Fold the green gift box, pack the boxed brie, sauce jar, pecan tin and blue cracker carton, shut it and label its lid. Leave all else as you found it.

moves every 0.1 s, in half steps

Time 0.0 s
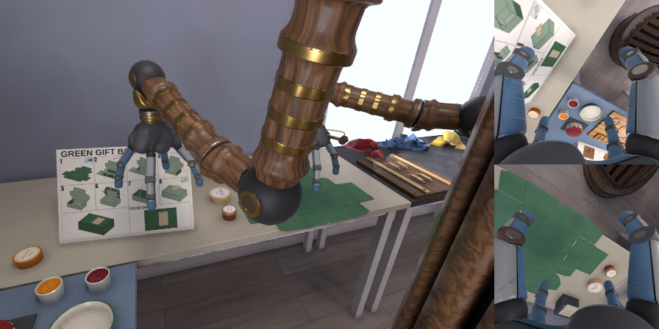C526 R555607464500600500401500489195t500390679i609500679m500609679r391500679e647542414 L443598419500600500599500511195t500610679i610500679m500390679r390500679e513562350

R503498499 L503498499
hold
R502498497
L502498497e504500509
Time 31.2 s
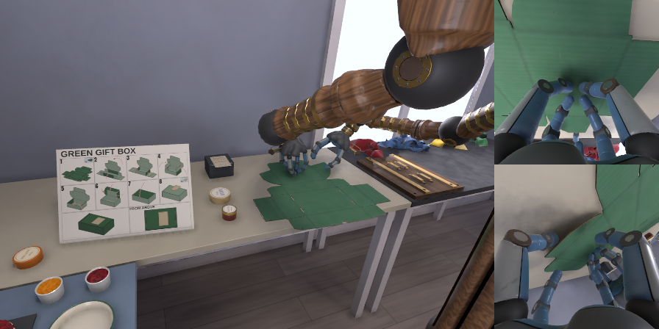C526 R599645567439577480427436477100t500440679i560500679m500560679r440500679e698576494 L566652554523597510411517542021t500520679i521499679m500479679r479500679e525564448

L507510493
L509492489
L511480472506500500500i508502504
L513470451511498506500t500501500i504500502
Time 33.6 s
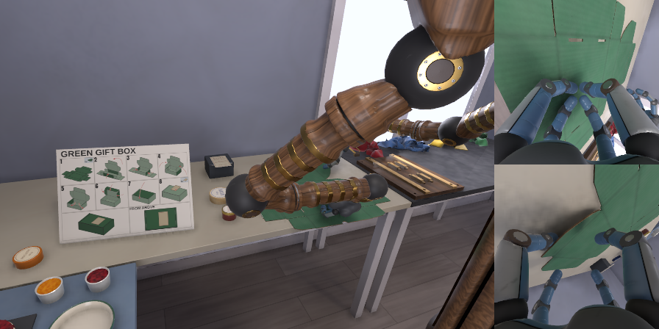C526 R597644567434572479432430478100t500440679i560500679m500560679r440500679e697576493 L586653480479571568417450526017t500521679i516505676m496485676r479500679e504592396

R465490487493500527500 Li508493505m506491505
R473478490491500531500 Li509493505m507490505
R492464494489500534500 Li510492505m508489505
R511456497489500537500t500502500 L497510500i511491505m509488506
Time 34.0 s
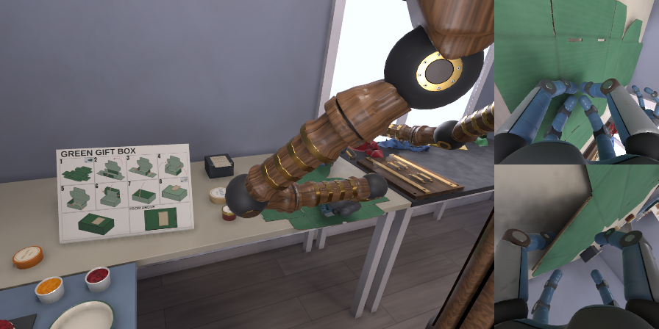C526 R591639565420554474449416484103t500437679i560500679m500560679r440500679e693579491 L586653480479571568417450526017t500521679i516505676m496484676r479500679e504592396

R521456496489500537500t500503500 Li512490506m510487506
R524450490489500537500t500504500 Li513489506m510486506
R524444485489500537500 Li514488506m511485506
R526438475489500534500t500504499e520520480 Li515487506m511485506
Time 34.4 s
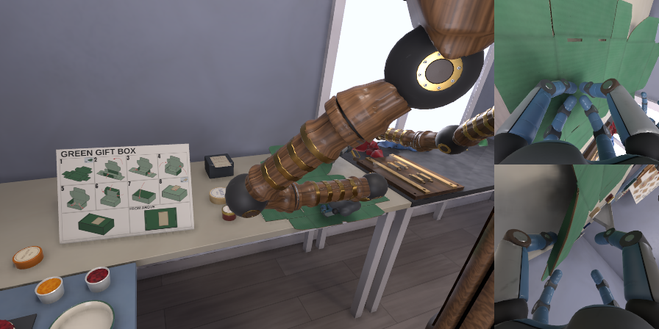C526 R596627564408527471474404491102t500438679i560500679m500560679r440500679e694583488 L586652480479570568417450526018t500521679i516504677m497484677r479500679e504592396

R528432466489500531500t500504499 Li516487506m512484506
R528428458491500528500 Li516486506m513483507
R526428449493498524500 Li517486506m513483507
R526434441494498517500 Li517485506m513482507
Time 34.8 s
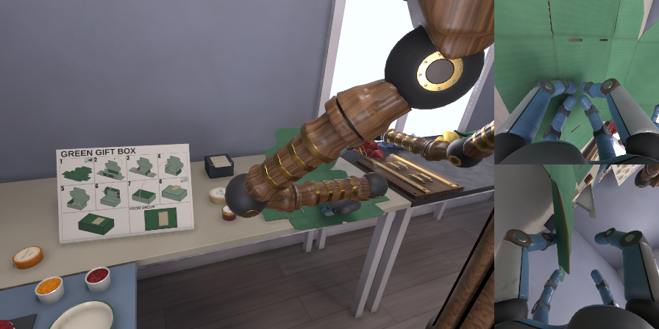C526 R602611555405507471494400497100t500440679i560500679m500560679r440500679e702593478 L586652480479570568417450526018t500521679i517503677m498483677r479500679e504592396

R524440434494498511500e531542441 Li518485507m514481507
R526448427496498507500e530542436 Li518484507
R523458427t500503500e517538438 Li519484507m514480507
R513476453499498504500e504522465 Li519483507m515480507
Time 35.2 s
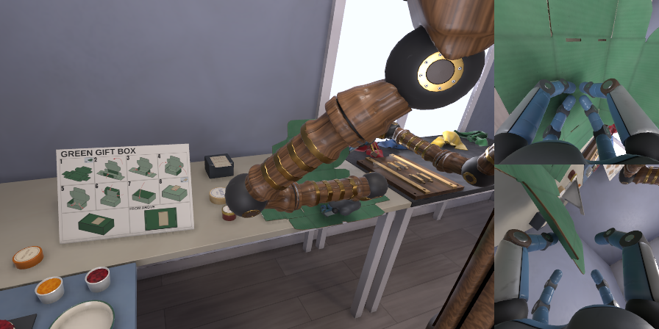C526 R608599540404502471498400500100t500440679i560500679m500560679r440500679e709603462 L586652480479570568417450525020t500521679i518502678m499482678r479500679e504592396

R501492484 Li520484506m514480507
Rt500502499 Li520484506m514480507
hold
Lm514479507
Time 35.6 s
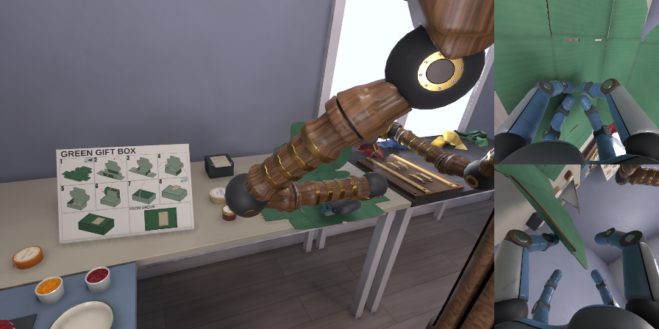C526 R608599538405500470500400500098t500442678i560500679m500560679r440500679e709604460 L586652481479570568417450525020t500521679i519501678m500481678r479500679e504592396

R501496490 Li520483506
R510490459
R521488425t500500501 Li521483506m514478507
R527492411
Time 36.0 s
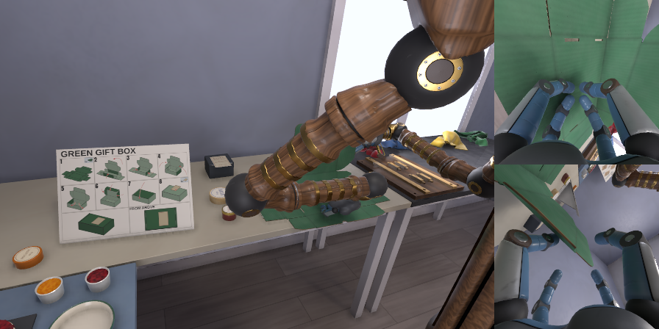C526 R611597530404500471500400500098t500442678i560500679m500560679r440500679e709609451 L586651481479570568417450526020t500521679i520501678m500481678r479500679e504592396

R526502410e483540415
R524514411t500499500 Li521483506m514478507
R524524414 Lm514477507
R524536417
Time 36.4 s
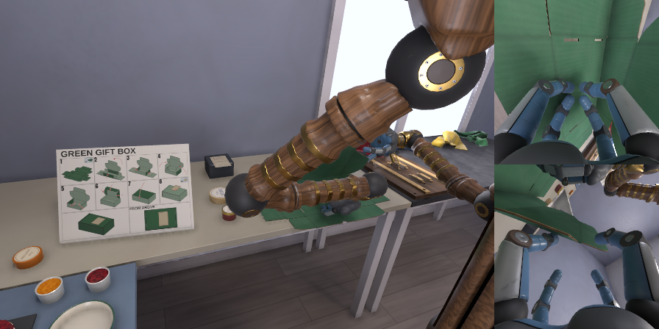C526 R617600511404500472500400500099t500441679i560500679m500560679r440500679e701618429 L585651481479570568417450525021t500521679i520500678m500480678r479500679e504592396

R521542422 Li522483507
R517540435
R511530455 Li522483507m514477507
R500504494t500499500
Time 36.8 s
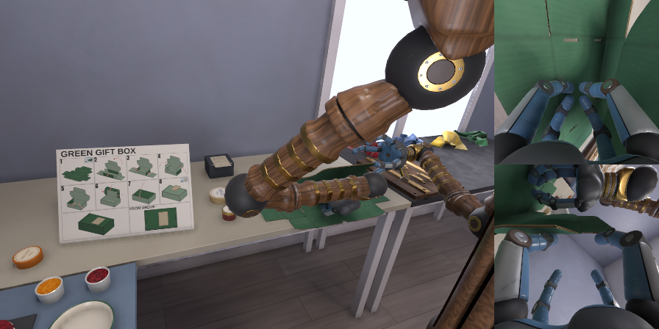C526 R621608497404500472500400500099t500441679i560500679m500560679r440500679e686622414 L585651481479570568417450525022t500521679i520500679m500480679r479500679e504592396

R490480532
R483464562 Li523483507m514477507
R477456579t500498500
R474462588e580462606
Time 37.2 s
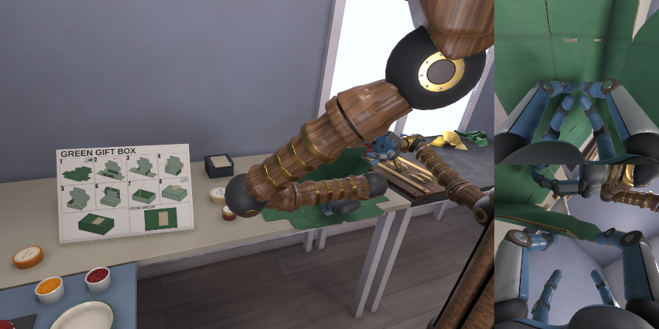C526 R618601509405500469500400500100t500440679i560500679m500560679r440500679e700618429 L585651481479570568417450525022t500521679i520500679m500480679r479500679e504592396

R470472592
R471484596500502500500 Li523483506m513477507
R473496598500502497500
R479510598503504492500
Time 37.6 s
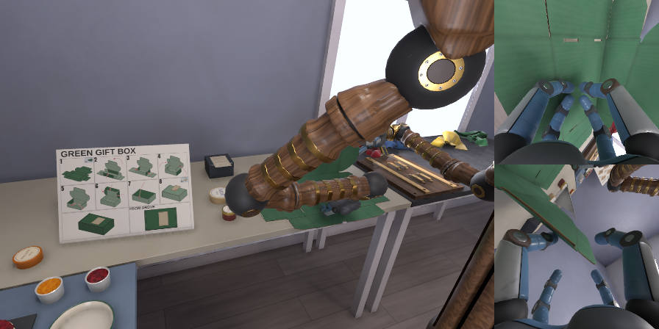C526 R611597530405501468499400500101t500439679i560500679m500560679r440500679e710607454 L585651481479570568417450525022t500521679i520500679m500480679r479500679e504592396

R490520595506504486500t500501500e512442592 Li524484507
R511528588507504476500 Lm513476507
R532532575510504467500
R537534548511504466500
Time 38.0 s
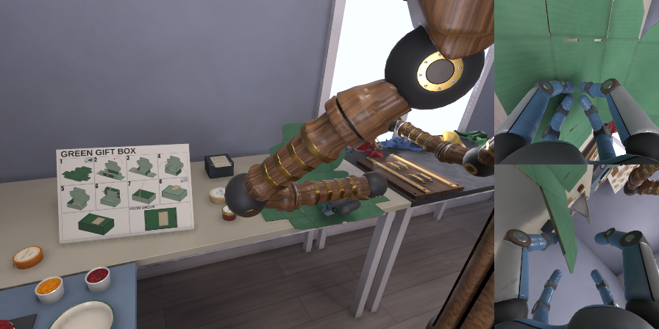C526 R614604549407518469483402494100t500440679i560500679m500560679r440500679e713594472 L585651481479570568417450525022t500521679i520500679m500480679r479500679e504592396

R532536521513504465500
R527538499511502463500
R523540483511500463500e531492494 Lm512476507
R521542476513500465500e530496490 Li525484507
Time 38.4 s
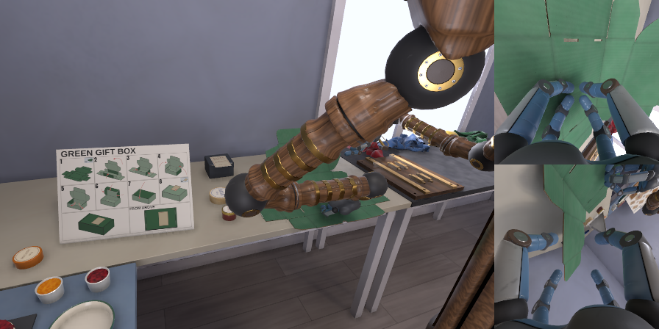C526 R620614550415545473457411486100t500440679i560500679m500560679r440500679e719591473 L585651481479570568417450525022t500521679i520500679m500480679r479500679e504592396

R521542473510500465500e525498489
R517544472510500465500
R518544473510500465500
R517544472510500465500
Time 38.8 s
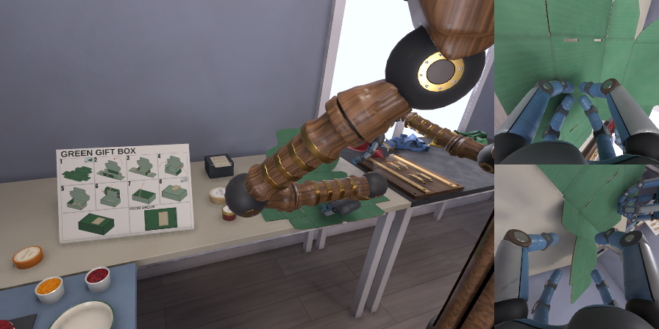C526 R625625545430568478435426480100t500440679i560500679m500560679r440500679e724592470 L585651481479570568417450525022t500521679i520500679m500480679r479500679e504592396

R517542472511500466500
R517544472511498466500 Lm512475507
R518544473510498465500e511492503 Li526484507
R517544472510500465500e510490504
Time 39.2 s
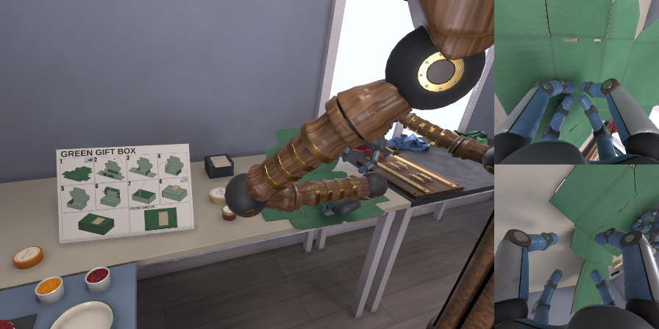C526 R630636539450585484419448474100t500440679i560500679m500560679r440500679e727592468 L585651481479570568417450525022t500521679i520500679m500479679r479500679e504592396

R516542473510500465500
R513536476509500472500 Li526485507
R510528482506500477500
R506516489 Lm511476508
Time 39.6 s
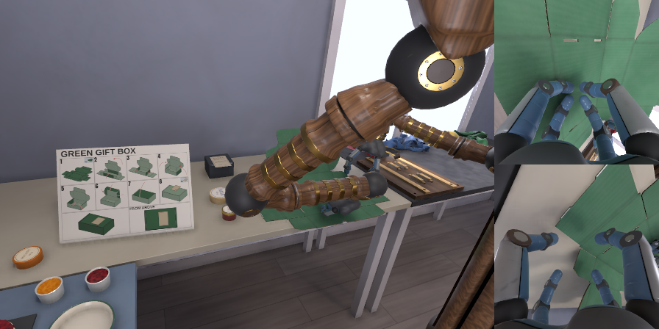C526 R634644534470595491409468472100t500440679i560500679m500560679r440500679e728592467 L585651481479570568417450525022t500521679i520499679m500479679r479500679e504592396

R501504496501498496500
Li527485507
Lm511475508
R496498499
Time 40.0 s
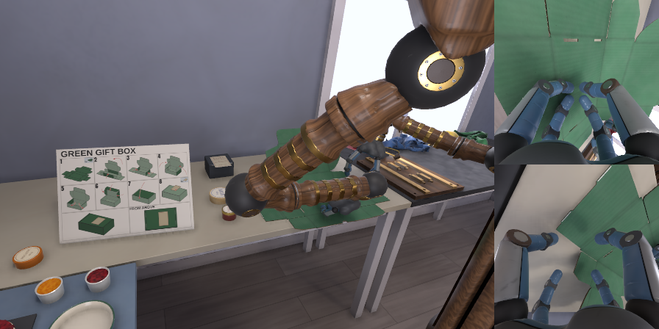C526 R635645534471595491409470471100t500440679i560500679m500560679r440500679e728592467 L585651481479570568417450525022t500521679i520500679m501479679r479500679e504592396

R484500496
R470504490500500497500
R456508487501500496500
R451508481 Li527486508m510475508
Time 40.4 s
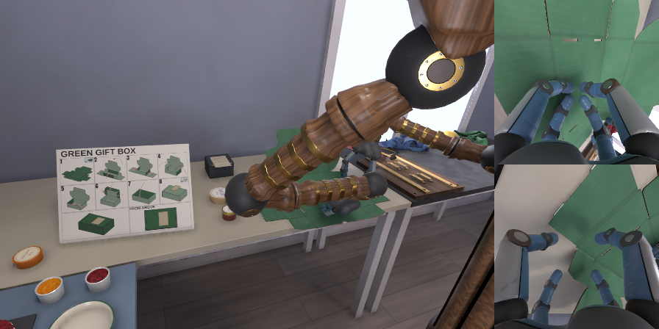C526 R629646533473596491409472471100t500440679i560500679m500560679r440500679e724592469 L585651481479570568417450525022t500521679i520500679m501479679r479500679e504592396

R468502467499498504500
R489496452496498513500
R504490445494500523500
R510488442491500528500e524540425
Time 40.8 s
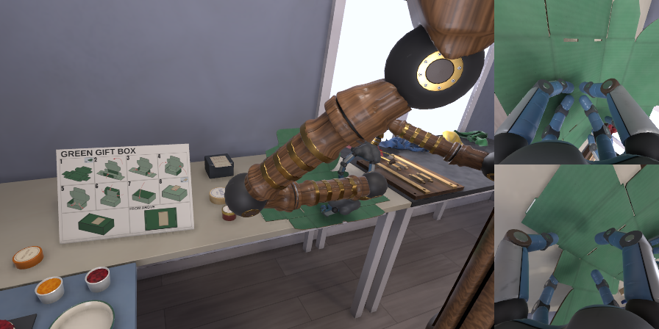C526 R625646523465593489412463471100t500440679i560500679m500560679r439500679e725598461 L585651481479570568417450525022t500521679i520500679m501479679r479500679e504592396

R504488448489500531500e516536428
R492488455489500531500r502501499 Lm509475508
R469488460491500520500r503501499
R446488463496498507500
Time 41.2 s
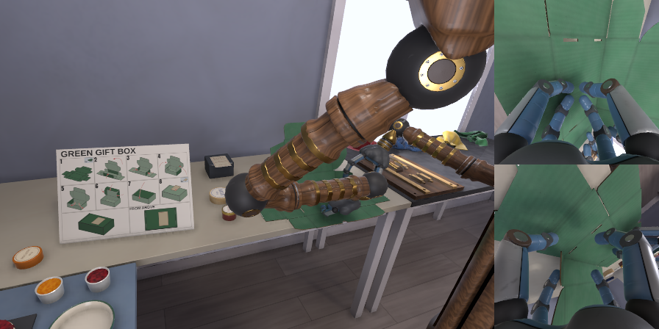C526 R622642513446582483421443475100t500440679i560500679m500560679r440498678e726605447 L585651481479570568417450525022t500521679i520500679m501479679r479500679e504592396

R431496473500498497500r502503500
R427504486503498489500
R438510497504498487500
R456510504504500490500 Li528487508
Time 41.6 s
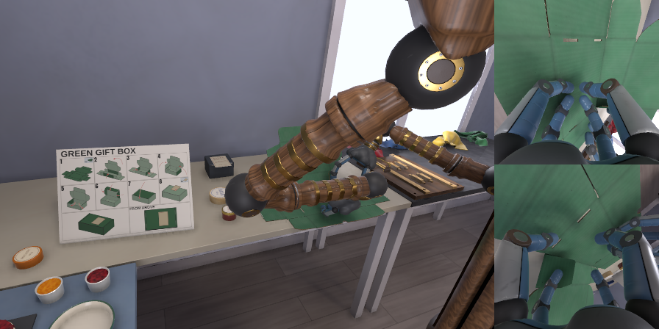C526 R608643509451586483419449473100t500440679i560500679m500560679r442500678e718605454 L585651481479570568417450525022t500521679i520500679m501479679r479500679e504592396

R499500501500500500500r499502501
R538490496496500513500r498501501 Lm508475508
R568488500496500518500e538512448
R585492509496500516500e543506452
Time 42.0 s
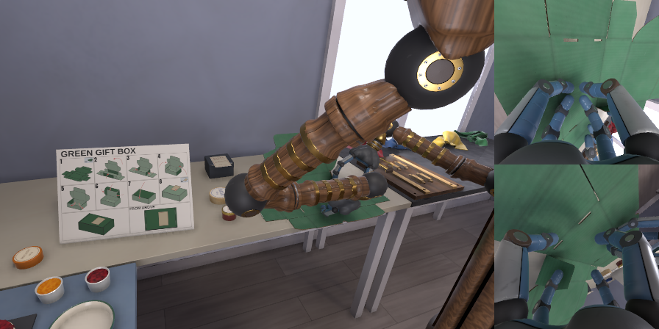C526 R614642510446583482422444474100t500440679i560500679m500560679r441502679e722606449 L585651481479570568417450525022t500521679i520500679m501479679r479500679e504592396

R592492513494500514500r499499500e540504458
R588492512496500513500r499498500e537500466
R576492509496500507500
R561492504
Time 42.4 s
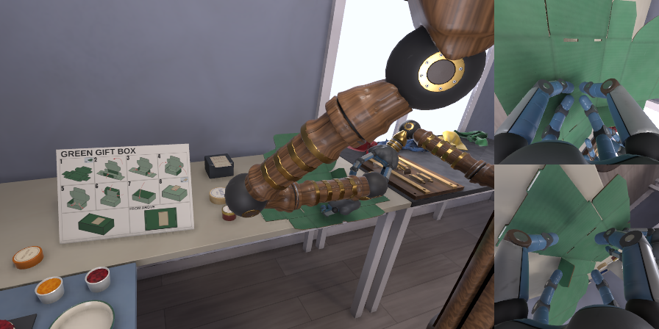C526 R632640512439577481427436476100t500440679i560500679m500560679r440500679e730607440 L585651481479570568417450525022t500521679i520500679m501479679r479500679e504592396

R533494502
R508498500500498500500 Lm507474509
Li529487509
hold
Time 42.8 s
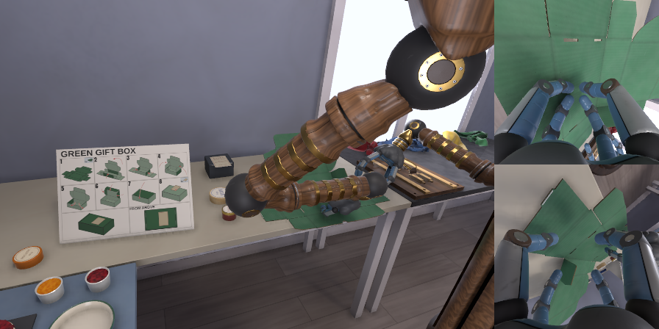C526 R636639513439576480427435476100t500440679i560500679m500560679r440500679e732606439 L585651481479570568417450525022t500521679i520500679m500480679r479500679e504592396

R500498497 L500520494
L500506494i529488508m507474508
L500492497
L500482506492502497500
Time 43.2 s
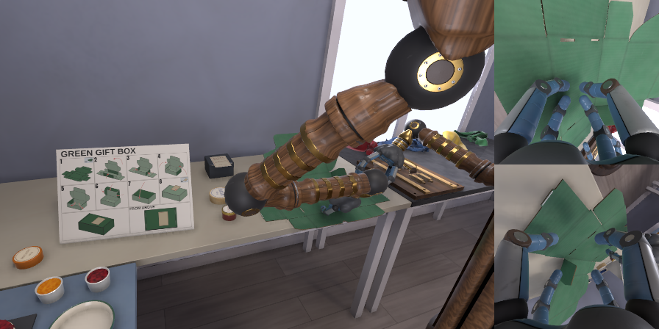C526 R636639513439576480427436476100t500440679i560500679m500560679r440500679e732606439 L586649481479571567417451526033t500521679i530494683m504469684r479500679e503592397

L499478516486502491500i520493505m504484504
L497484528477502486500i512494502m502492501
L497492540473504482500i504500501m497505498e497492508
L497496545473504479500i496502499m494518494
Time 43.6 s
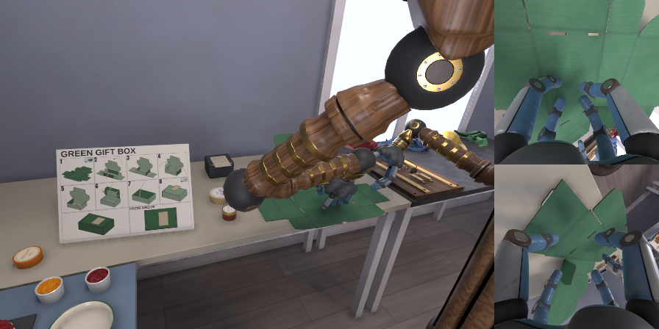C526 R637639513439577480427436476100t500440679i560500679m500560679r440500679e732606439 L586646488489584554413466536041t500521679i543489686m505461685r479500679e503590399

R499500496501500499500 L497498545472504477500i488506497m494520494
R489500483507502496500 L498496544470504479500i481509494m496515495
R477498466516506493500 L497496542472506480500i483508494
R469496449524508487500 L496496544473506479500i488505496
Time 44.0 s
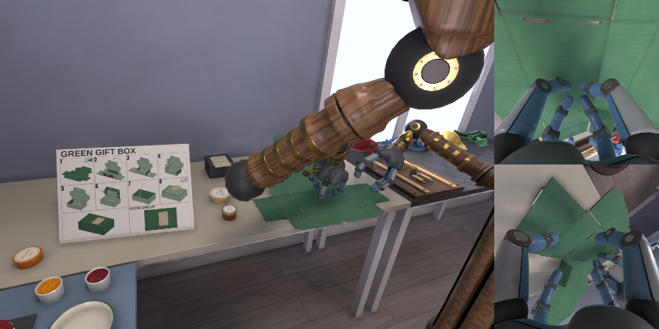C526 R633640508442580488424441473100t500440679i560500679m500560679r440500679e731608434 L586646498505594534411489544023t500521679i524499680m500478680r479500679e503587405

R462494439527508485500e500514446 L496496544473504479500
R458496438530508485500e530492470 L496496544473504479500
R459498439530508485500e554472500 L497500542473504479500
R462498436528508483500e555466524 L498514535477502483500
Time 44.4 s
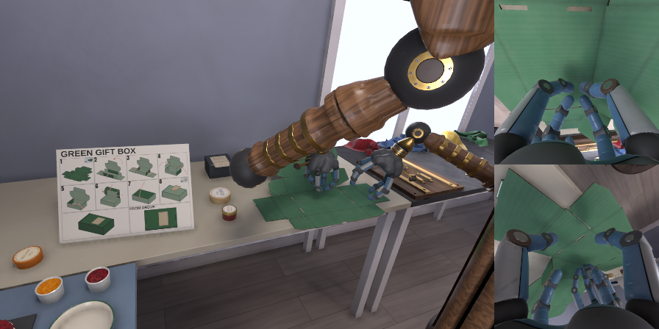C526 R625639495452587511415458467100t500440679i560500679m500560679r440500679e737607426 L586646507521597513412513546023t500521679i521500679m500479679r479500679e505582415

R461498435528506486500e539468540 L500526525486502489500
R458496435528506486500e518476550 L499534510494502494500
R458496435528508486500e487494541 L497536500
R456498436531508486500e459516518 L499530496
